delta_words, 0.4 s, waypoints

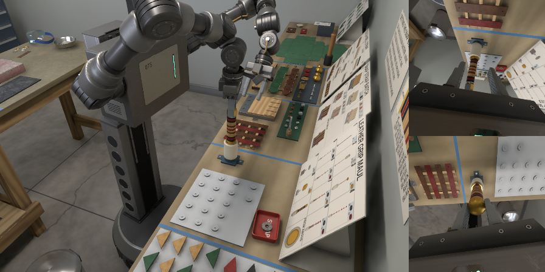R 81 562 901, 0 100 0, -23 0 -97, 34. L 167 582 1035, -35 77 -54, 84 0 -54, 50. Base. Camera 787, -2 60 80, 100 3 0

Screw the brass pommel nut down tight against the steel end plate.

R away 1 cw 50 close 34 L right 0 B500500500
